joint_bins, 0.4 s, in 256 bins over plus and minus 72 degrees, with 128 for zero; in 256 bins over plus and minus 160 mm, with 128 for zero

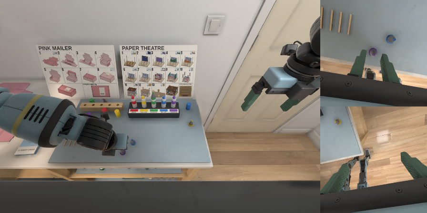R joints 108 66 -76 121 -81 102 -124, 390 -313 1096, 1 0 -100, 0 -100 0, 110. L joints 111 39 -125 132 54 -66 103, 359 169 880, 25 -1 -97, 0 -100 1, 31. Torso joints 479. Base. Head 0 50. Camera 139 0 1396, 64 0 -77, 0 -100 0

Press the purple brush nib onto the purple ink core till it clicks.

128 128 128 128 128 128 128 255 118 125 126 121 119 130 130 72 128 128 128 128 128 128
